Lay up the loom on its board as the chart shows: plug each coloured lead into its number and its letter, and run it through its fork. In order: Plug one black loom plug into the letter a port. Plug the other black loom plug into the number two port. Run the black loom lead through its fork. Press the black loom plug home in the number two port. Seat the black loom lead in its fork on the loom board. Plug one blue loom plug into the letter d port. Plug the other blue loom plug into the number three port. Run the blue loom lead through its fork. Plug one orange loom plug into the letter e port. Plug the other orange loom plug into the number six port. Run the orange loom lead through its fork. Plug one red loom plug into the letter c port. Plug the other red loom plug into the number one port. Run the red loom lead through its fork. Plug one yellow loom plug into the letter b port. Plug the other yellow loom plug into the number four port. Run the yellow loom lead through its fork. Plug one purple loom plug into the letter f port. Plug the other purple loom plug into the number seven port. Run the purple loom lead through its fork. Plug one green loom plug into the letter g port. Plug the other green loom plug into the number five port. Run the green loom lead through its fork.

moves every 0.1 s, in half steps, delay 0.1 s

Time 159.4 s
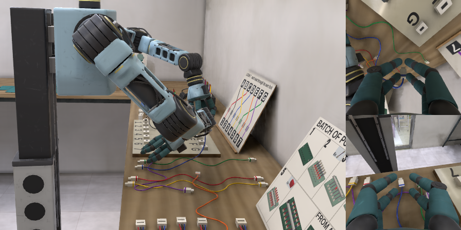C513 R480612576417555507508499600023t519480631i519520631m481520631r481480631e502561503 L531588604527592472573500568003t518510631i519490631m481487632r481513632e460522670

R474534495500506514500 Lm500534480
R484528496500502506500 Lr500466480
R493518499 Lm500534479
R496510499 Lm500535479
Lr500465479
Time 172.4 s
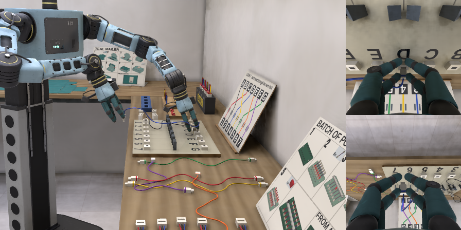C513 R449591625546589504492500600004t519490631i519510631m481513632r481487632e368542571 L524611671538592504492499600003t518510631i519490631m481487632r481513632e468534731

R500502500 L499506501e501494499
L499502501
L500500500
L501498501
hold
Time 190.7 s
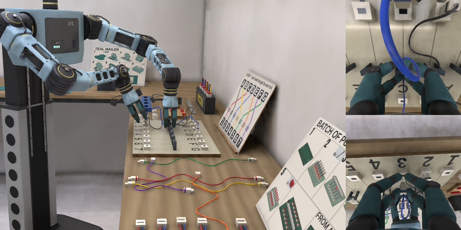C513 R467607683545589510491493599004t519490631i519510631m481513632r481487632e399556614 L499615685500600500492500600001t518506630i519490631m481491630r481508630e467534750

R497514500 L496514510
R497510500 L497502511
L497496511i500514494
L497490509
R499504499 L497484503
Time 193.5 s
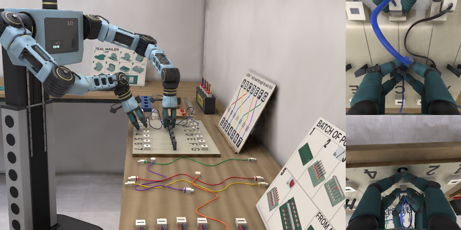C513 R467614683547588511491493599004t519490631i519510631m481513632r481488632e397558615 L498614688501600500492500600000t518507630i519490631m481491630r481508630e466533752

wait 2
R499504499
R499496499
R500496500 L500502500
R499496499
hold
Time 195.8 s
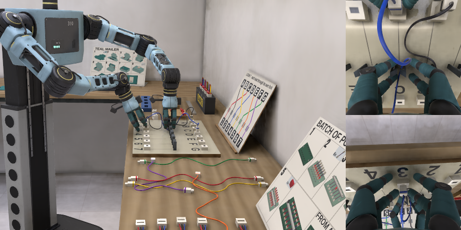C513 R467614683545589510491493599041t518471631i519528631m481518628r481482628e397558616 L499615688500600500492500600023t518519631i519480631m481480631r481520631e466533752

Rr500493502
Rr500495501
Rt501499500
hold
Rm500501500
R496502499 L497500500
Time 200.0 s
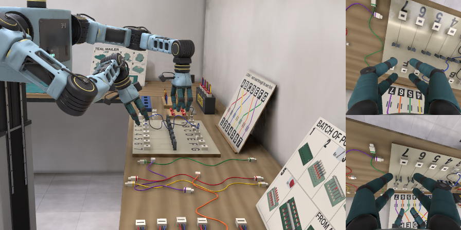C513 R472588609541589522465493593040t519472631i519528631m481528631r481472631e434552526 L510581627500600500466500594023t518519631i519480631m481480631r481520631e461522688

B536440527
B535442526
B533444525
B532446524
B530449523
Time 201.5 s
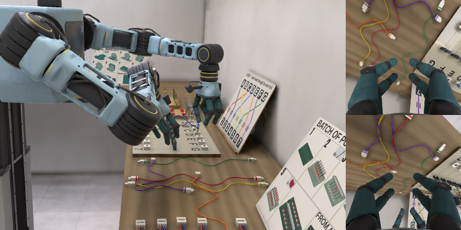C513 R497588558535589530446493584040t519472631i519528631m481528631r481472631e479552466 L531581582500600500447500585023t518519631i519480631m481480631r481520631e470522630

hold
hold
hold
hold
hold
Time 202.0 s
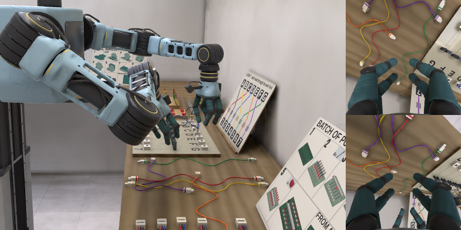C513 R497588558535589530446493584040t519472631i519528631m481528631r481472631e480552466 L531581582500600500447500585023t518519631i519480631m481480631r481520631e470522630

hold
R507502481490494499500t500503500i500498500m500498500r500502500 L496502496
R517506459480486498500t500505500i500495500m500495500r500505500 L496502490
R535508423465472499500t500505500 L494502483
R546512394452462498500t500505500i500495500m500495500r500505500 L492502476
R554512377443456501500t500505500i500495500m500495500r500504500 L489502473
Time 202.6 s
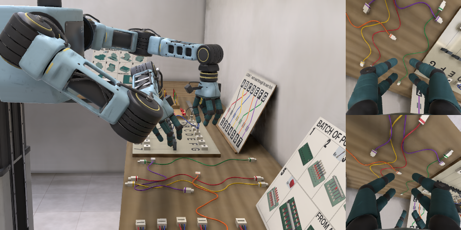C513 R500589551534591524440502580032t519476631i519524631m481524631r481476631e481550463 L530581581500600500447500585023t518519631i519480631m481480631r481520631e471522629

R556514371439452506500t500503499i500496499m500496499r500504499 L488504472
R559514371439452511500t500509497i500487496m500487496r500513496 L488504472
R559514371440450514500t500503499i500497499m500497499r500503499 L489504473
R559514368442450517500t500505499i500492498m500492498r500507498 L489504473
R559514368444452521500t500496502i500505502m500505502r500495502 L491504472
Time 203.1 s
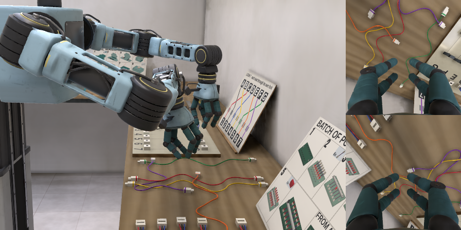C513 R513592524527596494415527546014t519485629i519514629m481514629r481485629e486540451 L528582575500600500447500585023t518519631i519480631m481480631r481520631e472523628

R559514368444452527500 L491504472
R559516368444452530500 L489504473
R558516370446452534500 L489504473
R555520376448456534500 L489502473
R543536397450466529500 L491502478
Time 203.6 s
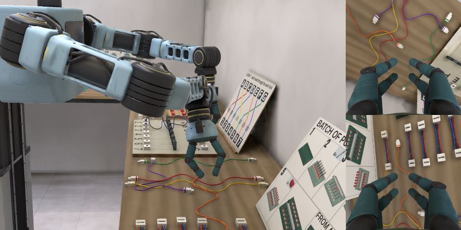C513 R526595494516591462402518501022t519481631i519519631m481519631r481481631e488532445 L527582570500600500447500585023t518519631i519480631m481480631r481520631e474524625

R528556424451476520500 L493502485
R512562459458486509500 L494502492
R501556484468492502500
R494536497
R496518502491498497500
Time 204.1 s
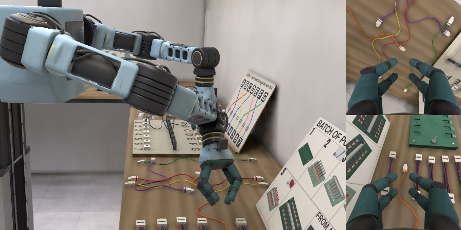C513 R532605479512576437402500481022t519481631i519519631m481519631r481481631e489534453 L525583566500600500447500585023t518519631i519480631m481480631r481520631e475525624

hold
hold
hold
hold
hold
R501508484491502497500
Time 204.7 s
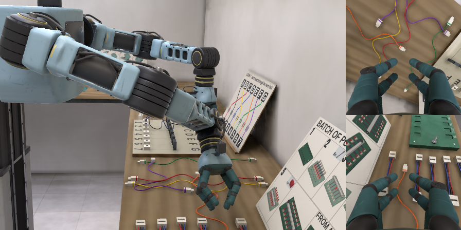C513 R532607479513574434402500480022t519481631i519519631m481519631r481481631e488536455 L525582566500600500447500585023t518519631i519480631m481480631r481520631e475525624

R502516469482502496500
R504528446466504492500
R505536431456504491500
R505540431456504491500
R504540443466502492500
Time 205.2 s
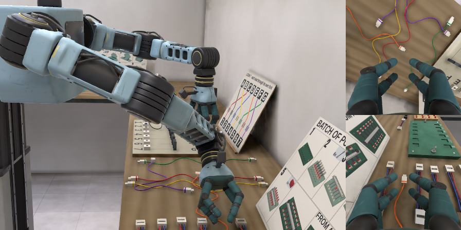C513 R533612469514558420401500483022t519481631i519519631m481519631r481481631e487539459 L525582566500600500447500585023t518519631i519480631m481480631r481520631e475525624

R502536466480500495500
R500528483
R498518493
hold
hold
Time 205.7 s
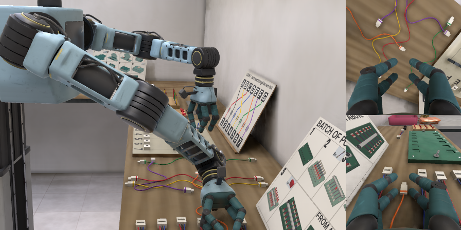C513 R534617463515548413401501483022t519481631i519519631m481519631r481481631e484546466 L525582566500600500447500585023t518519631i519480631m481480631r481520631e475524624

R497502500500500500500
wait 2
Rt500506500i500496500m500496500r500504500
hold
Rt500506499i500496500m500496500r500504500
Rt500506499i500496500m500496500r500504500
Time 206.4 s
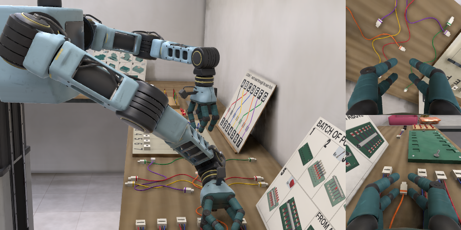C513 R534618463515548413401500483014t519486631i519516631m481516631r481484631e484546466 L525582566500600500447500585023t518519631i519480631m481480631r481520631e475525624

Rt500505500i500496500m500496500r500504500
Rt500504500i500496500m500501500r500499500
Rt500504500i500496500m500501500r500499500
Rt500505500i500496500
Ri500496500
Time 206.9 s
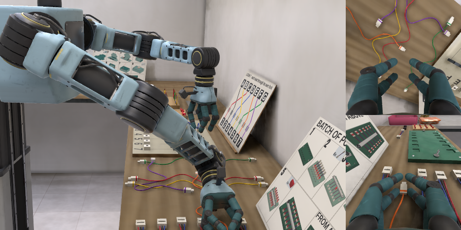C513 R534618463515548413401500483002t519493631i519511631m481516631r481484631e484546466 L525582566500600500447500585023t518519631i519480631m481480631r481520631e475525624

Ri500496500
Ri500495500
Rt500503499i500496499m500495499r500504499
Rt500504498i500495497m500494498r500506498
Ri500495497m500494498
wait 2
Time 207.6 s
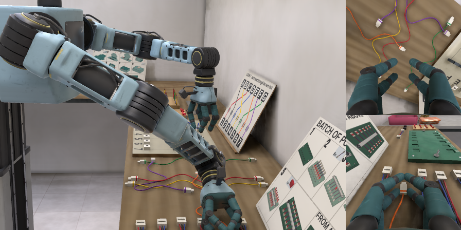C513 R534618463515548413401500483000t519496631i519508631m481514631r481485631e484546466 L525582566500600500447500585023t518519631i519480631m481480631r481520631e475525624

R499486499507500496500i500496498r500505499
R498468496514502491500t500499499i500498499m500496499
R496442493528504482500t500496500i500501500m500496500r500505500e525440407 L499502499500504500500
R493426493538504478500t500495500i500502500 L498502496503510500500
R491428497547506473500m500495500r500505500 L497506489508528500500
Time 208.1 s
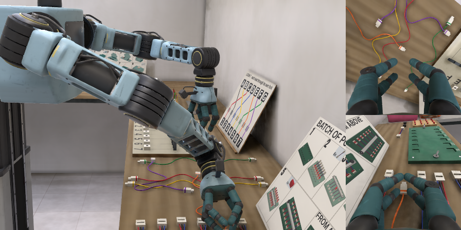C513 R534611462518556419402509485000t519493631i519509631m481515632r481486632e486541457 L526583566500600500448500585023t518519631i519480631m481480631r481520631e475525624

R492442503552510475500i500501500m500494499r500506499 L495510482513550498500
R490462507555512475500m500493498r500507498 L495516476518570501500e526496467
R490474513555514478500m500492498 L495518473520582502500e530496460
R492482514556516479500m500491497r500508497 L495520470523588505500e531496455
R490484516556516482500m500490497r500509497 L495520470524590509500e530496454
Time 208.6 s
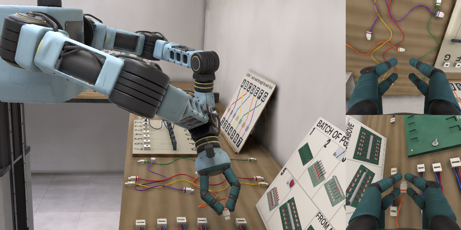C513 R532601464526579444405530499003t519490631i519510631m481514633r481486632e485530434 L525585562502599511490489599023t518519631i519480631m481480631r481520631e479524619

R490486516558518483500 L495520470524592512500e530494451
R489486514558518486500m500489496r500510496 L494520469524590515500
R490488513559518487500r500511496 L494520472524590518500
R490488516559518490500m500488495r500512496 L492520470525588521500
R490488516559520493500m500487495 L494520472526588525500
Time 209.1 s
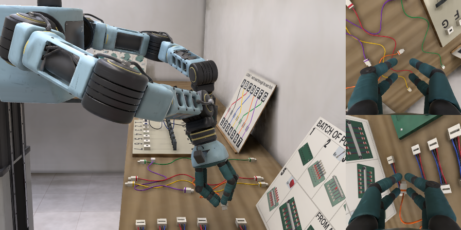C513 R530599469530593478410535527003t519490631i519510631m481514633r481486632e476529419 L524590556504596528557475578023t518519631i519480631m481480631r481520631e486523608

R490488516558520497500r500513495 L495520470527586526500
R492488514559520499500m500486494 L495520470528586529500
R492490514559520501500r500514494 L495520470528584532500
R492490514560518504500m500485493r500515494 L494522472528582535500
R492490514555516506500m500484493 L492526473529576533500e512500429
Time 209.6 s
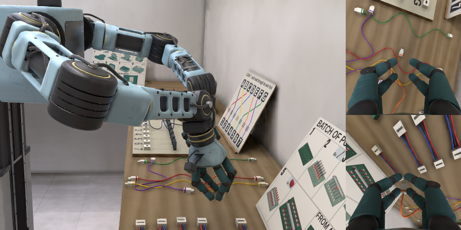C513 R528596473531594515417519553004t519490631i519510631m481513632r481486632e464529408 L524594550507590544596483521023t518519631i519480631m481480631r481520631e490524595

R492492512544514506500r500516493 L491542478532558528500
R493494507531510505500m500483493r500517493 L488556483534540519500
L488562489531522508500
R499500501m500482492r500518492 L489554495524510501500
L491536497514502497500
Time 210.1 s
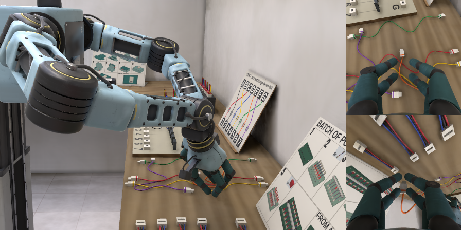C513 R527594475530588537421501562004t519490631i519510631m481513632r481487632e457528403 L522604546510578562599500484023t518519631i519480631m481480631r481520631e491528578

Rm500481491r500519492
Rr500520491
Rm500480491
Rr500521490
Rm500479490
Rr500522490
R497502503m500478489 L499502501
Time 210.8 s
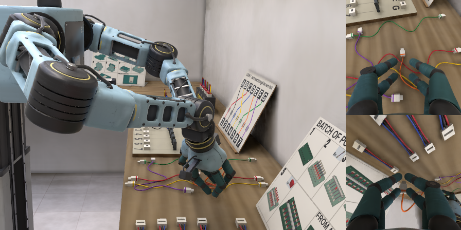C513 R527594475529588537421500562004t519490631i519510631m481513632r481487632e457529403 L521607546511575565599500484023t518519631i519480631m481480631r481520631e490531574

Rm500477489r500523489 L499504504
hold
R497500503r500524488
Rm500476488
R499500501m500475488r500525488
hold
Rm500474487r500526487 L500504508504500498500
L502510521513500498500
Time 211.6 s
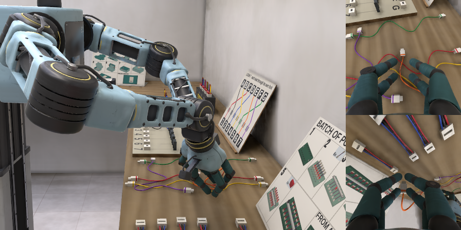C513 R527594475529588537421500562004t519490631i519510631m481513632r481487632e457529404 L522607546511575565599500484023t518519631i519480631m481480631r481520631e490531574

Rm500473486r500527486 L504520542527500495500
L506530564541500495500
L507538571545500493500
Rm500472485r500528485 L507542562539500493500
L505538544528500494500
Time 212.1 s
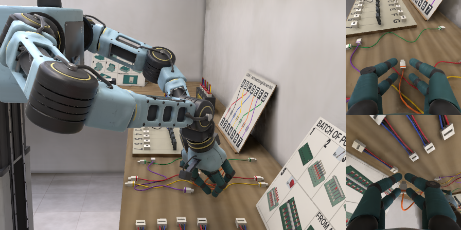C513 R527594475529588537421500562004t519490631i519510631m481513632r481487632e457529404 L523611556512560579599501484023t518519631i519480631m481480631r481520631e488536570

Rm500471484r500529484 L501532525
L499522513
Rm500470484r500530484 L499514504
Rm500470483r500530483
Rm500469483r500531483
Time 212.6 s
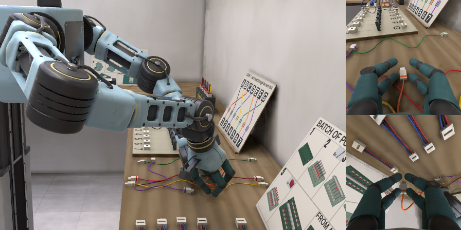C513 R527594475529588537421500562004t519490631i519510631m481513632r481487632e457529404 L524617562513549586599500485023t518519631i519480631m481480631r481520631e485542566

hold
Rm500469482r500531482
Rm500468482r500532482 Lt500495500i500505500m500506500r500495500
Rm500468481
Rm500467481r500532481 Lt500495500i500505500m500506500r500495500
Rr500533480 Lt500495500i500505500m500506499r500495500
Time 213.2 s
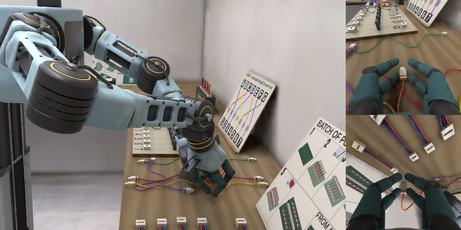C513 R527594475529588537421500562004t519490631i519510631m481513632r481487632e457529404 L524617562514549586599500484015t518515631i519484631m481484632r481516631e485543566

Rm500466480 Lt500495500i500505500m500507499r500495500
Lt500495500i500505500m500502499r500500499
Rm500466479r500534479 Lt500495500i500505500r500500499
Rm500465479 Lt500495500i500505500m500501499
Lt500496500i500505500
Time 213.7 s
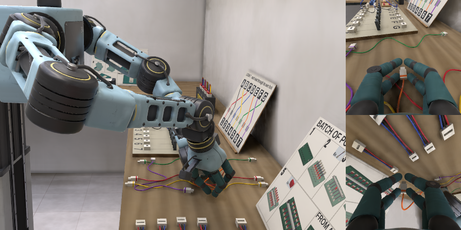C513 R527594475529588537421500562004t519490631i519510631m481513632r481487632e457529404 L524617562514549586599500484000t518508631i519491631m481485632r481516631e485543566

Rm500465478r500535478 Lt500498498i500504498m500506498r500495498
Rm500464477 Lt500490494i500515491m500518492r500483493
Lt500495497i500507496m500510496r500491497
Rr500536477 Lt500499500i500502499m500505499r500496499
Rm500463476 Lt500499500
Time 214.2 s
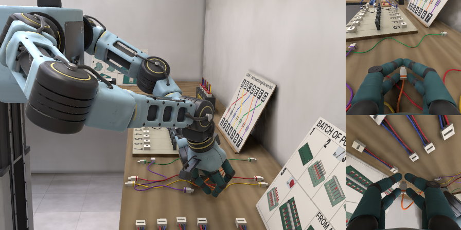C513 R527594475529588537421500562004t519490631i519510631m481513632r481487632e457529404 L524617562514549586599500484000t518505630i519493630m481487631r481514631e485543566

Rr500537476
Lm500505498
hold
hold
Rm500463475 L497490503494500494500t500499499
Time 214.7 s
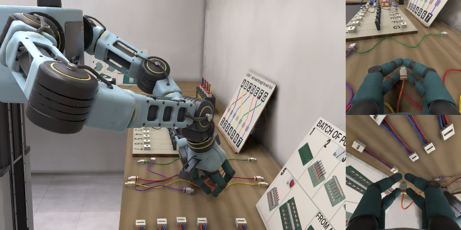C513 R527594475529588537421500562004t519490631i519510631m481513632r481487632e457529404 L524617562514549586599500484000t518506631i519493631m481486631r481515631e485543566

Rr500537475 L496472504488498489500t500501500i500500499m500504499r500495499
R499500501500502500500 L494446506477494478500t500503500i500498500m500504500r500495500e536434570
R500498500500506500500 L493422507464490468500t500503501i500497501e538418594
R506494497499518504500 L490418502452486460500r500494500
R513490495496534507500 L490430496447484457500m500506498r500493499
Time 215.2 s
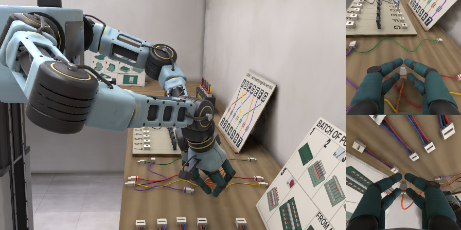C513 R528594475530588536423500563004t519490631i519510631m481513632r481487632e457529404 L523608563520560578598483488002t518509631i519491631m481486632r481515632e490533576

R518486493495548509500 L490446490445480459500m500507498
R522484491493558510500 L494458486443478462500m500508498r500492498
R524482490495562509500e527498518 L493466485440474465500m500509497r500492497
R525480488494564506500e530492518 L493468485440472467500m500510497r500491497
R525482488494564503500e530496521 L491470483439472472500
